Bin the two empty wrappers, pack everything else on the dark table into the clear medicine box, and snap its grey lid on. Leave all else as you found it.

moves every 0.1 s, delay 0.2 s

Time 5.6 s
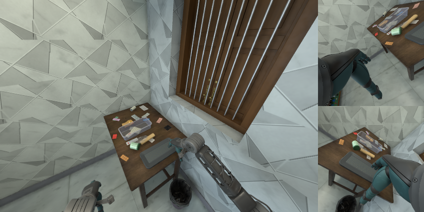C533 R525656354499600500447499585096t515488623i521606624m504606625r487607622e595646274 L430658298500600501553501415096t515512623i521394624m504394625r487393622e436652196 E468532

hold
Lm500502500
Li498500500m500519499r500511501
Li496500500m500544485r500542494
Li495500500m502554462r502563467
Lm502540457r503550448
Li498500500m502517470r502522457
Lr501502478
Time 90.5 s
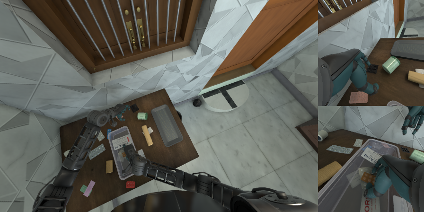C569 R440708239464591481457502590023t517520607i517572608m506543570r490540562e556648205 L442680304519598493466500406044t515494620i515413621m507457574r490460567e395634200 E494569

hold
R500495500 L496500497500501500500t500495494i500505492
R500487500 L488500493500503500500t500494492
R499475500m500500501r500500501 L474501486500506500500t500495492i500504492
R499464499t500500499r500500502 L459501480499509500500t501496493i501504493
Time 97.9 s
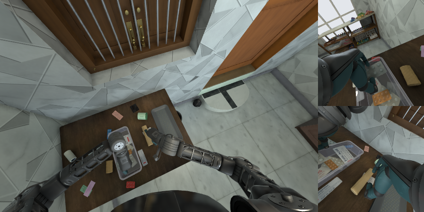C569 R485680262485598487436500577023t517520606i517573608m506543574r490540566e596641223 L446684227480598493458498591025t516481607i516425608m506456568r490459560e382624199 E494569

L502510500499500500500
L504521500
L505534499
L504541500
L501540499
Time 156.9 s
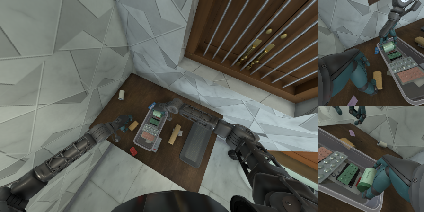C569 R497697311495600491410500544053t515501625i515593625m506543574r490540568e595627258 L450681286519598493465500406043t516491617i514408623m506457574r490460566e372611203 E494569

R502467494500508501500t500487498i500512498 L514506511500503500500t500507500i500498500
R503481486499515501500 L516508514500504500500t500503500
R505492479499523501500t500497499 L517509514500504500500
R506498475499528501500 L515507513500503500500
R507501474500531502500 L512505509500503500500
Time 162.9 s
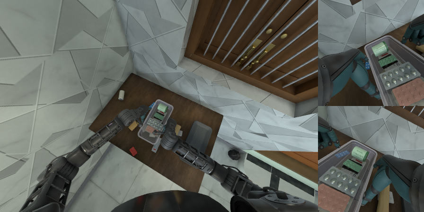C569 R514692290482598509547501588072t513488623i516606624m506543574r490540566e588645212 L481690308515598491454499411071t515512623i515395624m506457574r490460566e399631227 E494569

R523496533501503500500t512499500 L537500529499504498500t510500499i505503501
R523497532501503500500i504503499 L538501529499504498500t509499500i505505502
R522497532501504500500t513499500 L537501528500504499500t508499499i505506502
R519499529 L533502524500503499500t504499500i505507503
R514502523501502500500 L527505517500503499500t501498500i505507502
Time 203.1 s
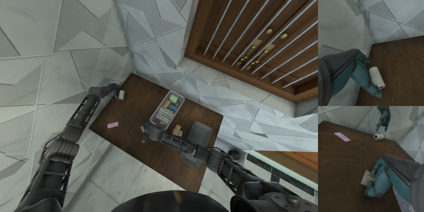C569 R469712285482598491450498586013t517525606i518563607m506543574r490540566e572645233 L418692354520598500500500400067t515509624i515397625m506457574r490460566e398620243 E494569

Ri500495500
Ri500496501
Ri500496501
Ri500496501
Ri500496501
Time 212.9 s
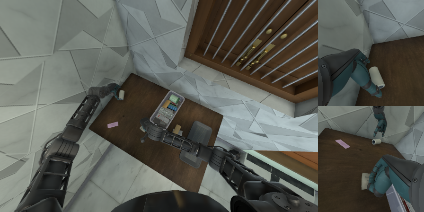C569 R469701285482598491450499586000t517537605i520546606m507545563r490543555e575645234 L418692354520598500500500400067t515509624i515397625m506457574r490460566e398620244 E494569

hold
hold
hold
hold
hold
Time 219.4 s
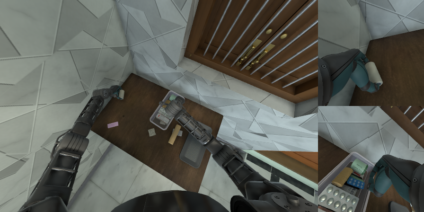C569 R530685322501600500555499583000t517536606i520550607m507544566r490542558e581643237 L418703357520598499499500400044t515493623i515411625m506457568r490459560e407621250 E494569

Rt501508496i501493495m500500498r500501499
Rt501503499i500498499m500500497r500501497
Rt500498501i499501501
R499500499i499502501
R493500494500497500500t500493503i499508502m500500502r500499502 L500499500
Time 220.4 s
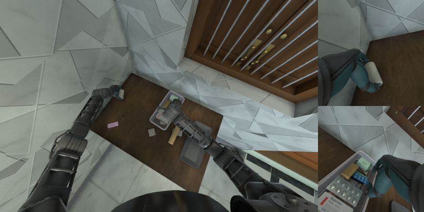C569 R521685313501600500540499591027t516517610i516577610m507542571r490540564e582644233 L418698357520598499499500400044t515493623i515411625m506457568r490459560e404621248 E494569

R456500455499474500500t500499499i500500499e504501492 L508454495501505500500
R456500455499475500500i500499500e499502493 L517461488501510500500
R455500455498475500500e497502495 L526475481501518500500
R456501456498475501500e495502497 L533486477501526500500
R461504460499477501500 L538495473501531500500
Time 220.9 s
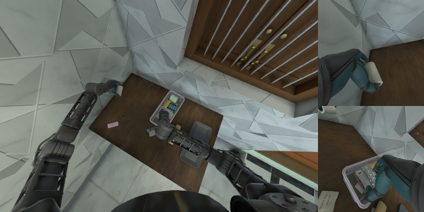C569 R497685288501600499494501600033t516514609i516580610m506544574r490540566e583645229 L426679351519598498481501402044t515493623i515411625m506457568r490459560e393618242 E494569

R468511467499480501500 L541498470501532500500
R480524479499488500500 L542500469501532500500
R491535491 L541500470501531501500
R498535498 L542500470501531501500
R500527499 L543500469501531500500e506501505
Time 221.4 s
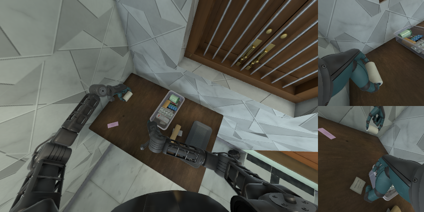C569 R485695277501600498471502596033t516514609i516579610m506544574r490540566e581646227 L446678336514599491433502426044t515493623i515411625m506457568r490459560e393619240 E494569

R501515500 L543500469501532500500
L542499470501532500500
L542499470501531500500
L542499469501531500500
R500500500 L542500468501531501500
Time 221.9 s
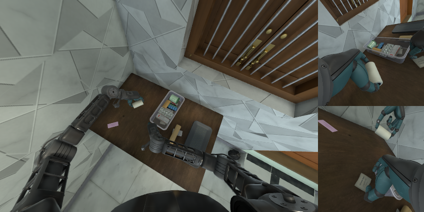C569 R485700277501600498471502596033t516514609i516579610m506544574r490540566e580646226 L465678321507599488406503467044t515493623i515411625m506457568r490459560e398620243 E494569

L542500468501531501500
L542499469501531501500
L542499469501531500500
L542499469501531500500
L540500470501530501500
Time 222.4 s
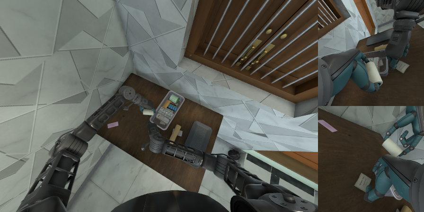C569 R485700277501600498471502596033t516514609i516579610m506544574r490540566e580646226 L485678305499599489402501520044t515493623i515411625m506457568r490459560e408622250 E494569

L533500475501524501500
L523500483501517500500
L511500491500509500500
L504500497
hold
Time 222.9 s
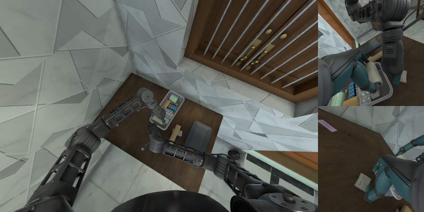C569 R486700277501600498471502596033t516514609i516579610m506544574r490540566e580646226 L499678295495600492416500555044t515493623i515411625m506457568r490459560e419623255 E494569

hold
hold
R499510500 L502509499t499493500i501509501m500499499r500500499
R499519500e497501501 L504520499t499492500i501510501m500500497r500499497
R499524500500501500500e496501501 L504533498500501500500m500500497e510506499
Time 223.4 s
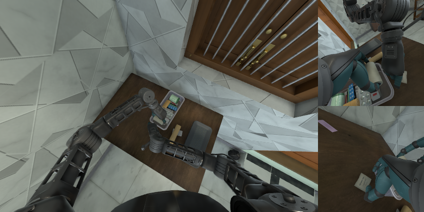C569 R485701277501600498471502596033t516514609i516579610m506544574r490540566e580646226 L500679295494599492416500555044t515493623i515411625m506456568r490459560e420623255 E494569

R499521501 L503539499t500491500m500500497r500499498
R499519500 L502538500m500499498r500499498
R499517499t501504498i501496498 L501532499
R500512499t501505498 L500524499
R500507500t500501500i500496498 L499518500t499493500i500507500m500500499
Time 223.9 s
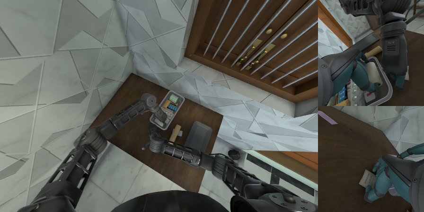C569 R485712277501600498472502596031t516515608i516578609m506544574r490540566e578646225 L501696294494599491417500556044t514493623i516412626m506455564r490457556e426626253 E494569

R501506499t500497501i501495500 L499511500t500498500i500502500m500500499
Rt501501500i500499500 L500505500t501501500i500499500m500500501
Rt501505499i500498499m500500499r500500499 Lt501503501i500497501m500500501
Rt501508499i500496499m501500497r500500497 Lt501505501i500496501
Ri501495499 Lt501509501i500493500m500501504r500502504
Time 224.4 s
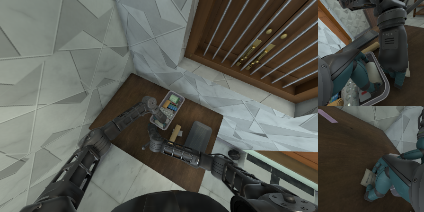C569 R484712277500600498472502596025t515519606i517573607m506544573r490540566e577646225 L501701294494599491417500555049t514496624i515409626m506455564r490457556e428627253 E494569

Rt502506499m500500497r500500497 Lm500501507r500501505
Rt502505500i500497500m500500497r500500497 Lt500504500m500501507r500501505
Rm500500497 Lm500500505r500501505
Rt501503500i500497500m500500497r500500497 L500500499m500500503r500501505
Rt501502501m500500497 Lm500500502
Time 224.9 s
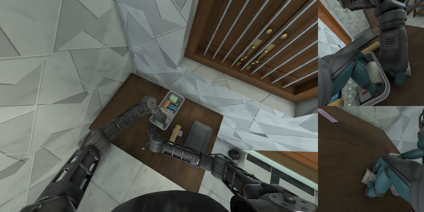C569 R484713277500600498472502596015t516526605i517568606m506544568r490540561e577647225 L501701295494599492417500555059t515504624i515403626m506457572r490459563e428627253 E494569

Ri500499501m500500497r500501497
Lm500500501
Rm500501500r500501500
Rm500500502r500500502
Rt500499501m500500503r500500503
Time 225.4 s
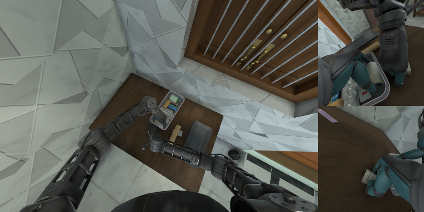C569 R484713277500600498472502596012t517528605i518566606m506544565r490541558e577647225 L501701294494599492417500555059t514504624i515403626m506457574r490459566e428627253 E494569

Ri500500501m500499503r500500503
Rt500501501i500498501m500500503
Rt501503500i501496500m500499500r500500499
Rt501504500m500500497r500501497
Rt501504500i501496499
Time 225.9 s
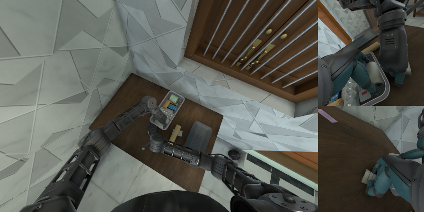C569 R484713277500600499472501596011t517529605i518565606m506544569r490541561e577647225 L501701294494599492417500555059t514504624i515403626m506457574r490459566e428627253 E494569

Rt500504500i500497500m500500497r500501497
Ri500497500m500500497
Rt501503500m500501498r500501498
Rt501503500i500498500m500501498
Ri500497500m500501499
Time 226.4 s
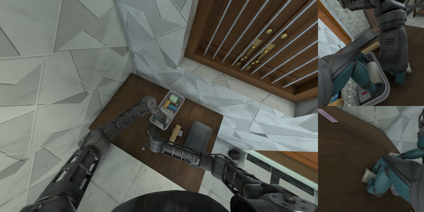C569 R485713277500600498472502596004t517534604i518560605m506544564r490543557e577647225 L501701294494599492417500555059t514504624i515403626m506457574r490459566e428627253 E494569

Rt500503500
hold
Rt500503501i500498501
hold
Rt500502500i500498500
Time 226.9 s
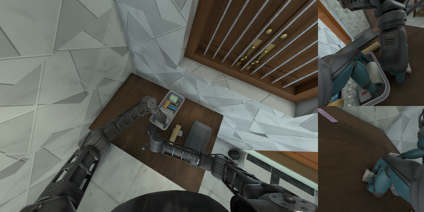C569 R485713277500600498472502596000t518537604i519557605m506545563r490543556e577646225 L501701294494599492417500555059t514504624i515403626m506457574r490459566e428627253 E494569

Rt500502500i500498500
Rt500502500i500498500
Rt500502500i500498500
Rt500502500
Ri500498500
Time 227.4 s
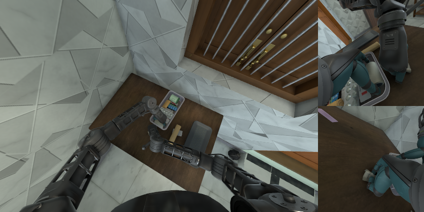C569 R485713277500600498472502596000t518539604i519555605m506545563r490543556e577646225 L501701294494599492417500555059t514504624i515403626m506457574r490459566e428627253 E494569

hold
hold
Rt500502500
Ri500498500
hold
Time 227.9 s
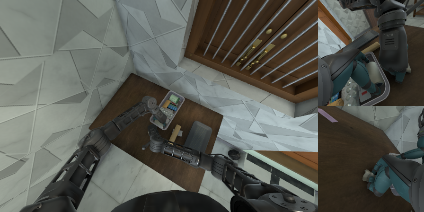C569 R485713277500600498472502596000t518539604i519555605m506545563r490543556e577646225 L501701294494599492417500555059t514504624i515403626m506457574r490459566e428627253 E494569

hold
hold
hold
hold
hold
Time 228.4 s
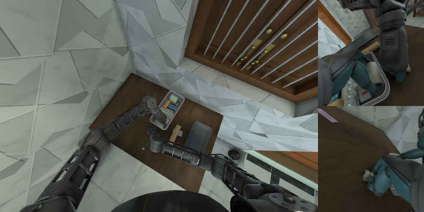C569 R485713277500600498472502596000t518539604i519555605m506545563r490543556e577646225 L501701294494599492417500555059t514504624i515403626m506457574r490459566e428627253 E494569

hold
hold
Rt500503500
hold
hold
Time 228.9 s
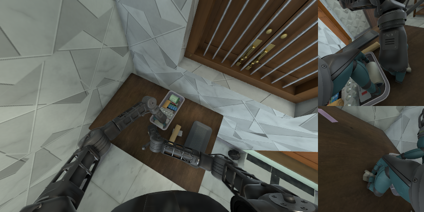C569 R485713277500600498472502596000t518539604i519555606m506545563r490543556e577646225 L501701294494599492417500555059t514504624i515403626m506457574r490459566e428627253 E494569

Ri500497500
hold
hold
hold
hold
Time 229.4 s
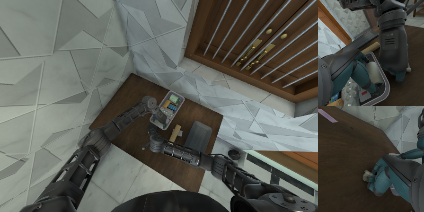C569 R484713277500600498472501596000t518539604i519555606m506545563r490543556e577646225 L501701294494599492417500555059t514504624i515403626m506457574r490459566e428627253 E494569

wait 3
L500489500
L500477500
L500461501
L500454500500499500500t501494500i500505500
L494459500500493500500t501490497i500511494
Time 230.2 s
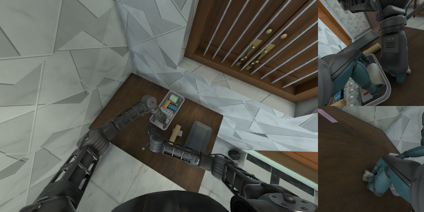C569 R484713277500600498472502596000t518539605i519555606m506545563r490543556e577647225 L501695294494600492417500556059t515504624i515403626m506457574r490459566e425626253 E494569

L488473499500486500500t500488490i499511492e472496493
L480488499499477500500t500487484i500513483e465500484
L476496500499471500500t501490486i501511487
L473501499499467500500t502488492i502510492
L473500499500467500500t500497499i500498501
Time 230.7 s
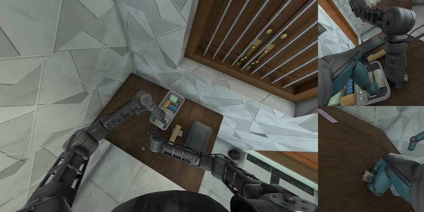C569 R484713277500600498472502596000t518539605i519555606m506545563r490543556e577647225 L496681294496599491406500535033t516487612i515421612m506457574r490459566e410624248 E494569

L473500499500467500500t500495498i501503498m500500498r500500499
L473500499500467500500t500497499i500505499m500499500r500501500
L473501499500467500500i500501499m500500501
L473501499500467500500i500502500m500500501r500500501
R502502499 L473500499500467500500t500499500
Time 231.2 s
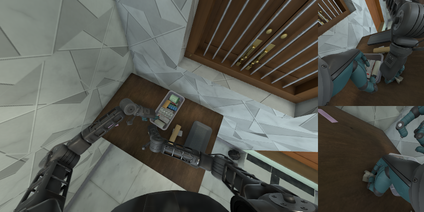C569 R484713277500600498472502596000t518539605i519555606m506545563r490543556e577646225 L481680294503599490404500473020t517478607i517428608m506456574r490460566e393625232 E494569

R502498499 L473500499500467500500t500501499i501504499
R502490499t501504499 L473500499500467500500t500499500i500501500
R501480499i501496499 L474501499500467500500t500498499i500502499m500500499r500500499
R500467500 L474500499500466500500t500500501i500500501m499500500r500501500
R499457501i501496498e506497505 L473500499500466501500t501500500m500500501r500501500
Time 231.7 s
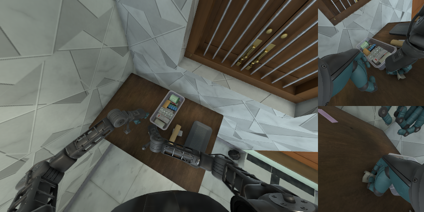C569 R485710277501600498472502596000t517539605i519555607m506545563r490543556e578646225 L469680294507599493429500429018t517477606i517430607m506456574r490460566e384623216 E494569

R500451501t501505498e505497508 L473500499500467501500i500499500m500500501r500500501
R503453504500501500500i500496498 L474501500501467501500r500499500
R513464512500507500500 L474501499501467500500
R524476523500514500500 L474501498501466499500
R536488534501520499500 L473500499501466499500
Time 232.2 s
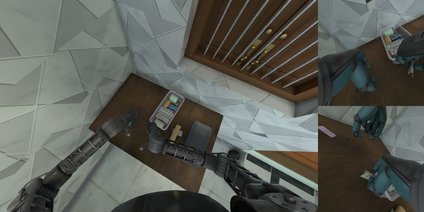C569 R486689278500600498473502596000t517539606i519555607m506545563r490543556e581645227 L456681294510599498480500402018t517476606i517430607m506456575r490460566e385627201 E494569

R542495540501523499500 L474500499501467499500
R546500543501525499500e507497504 L474500499501467500500
R546501543501525500500e506497507 L474501499501467500500
R547500544502525500500 L474501499502467500500
R546499544502525500500 L475501499502467499500
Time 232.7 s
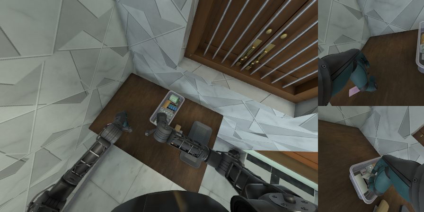C569 R507685298500600499514501599000t517539606i519555607m506545563r490543556e584644229 L441681293511599507542502409018t517476606i517430607m506456575r490459566e394633191 E494569

R544499542501525499500 L475501499501467499500
R540500539501523499500 L475500500501467499500e526514501
R531500530501518499500 L474500500501467500500e525513505
R521500520501512500500 L474500499501466500500e525513507
R510500509 L475501498501467499500e526513510
